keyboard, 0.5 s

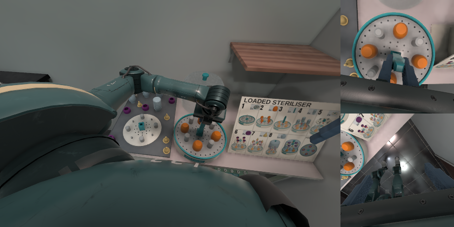R 394 239 97, 0 100 0, 80 0 -59, 110. L 159 417 325, 10 94 34, 95 2 -32, 20. Base. Head 36 49. Camera 597, 0 75 66, 100 0 0

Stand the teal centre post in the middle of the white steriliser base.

L> f6 x9
